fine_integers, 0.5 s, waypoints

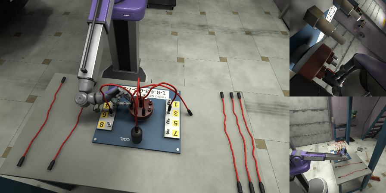R 738 230 124, 40 91 1, -91 40 6, 6, tips 11 38 121, 24 60 122, 6 59 124, -8 28 64, -17 31 56. Base. Camera 1182 342 823, -57 -5 -82, -12 99 2
73849,22993,12439,-8538,14067,9492,620,1067,3797,12140,2367,5966,12232,622,5868,12372,-771,2837,6430,-1668,3084,5644,0,0,0

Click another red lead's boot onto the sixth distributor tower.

73997,22588,10717,-8617,14145,9411,11,2662,9099,7459,1732,2640,10524,314,2322,10031,-796,2848,6305,-1594,3089,5650,4,-10,-4
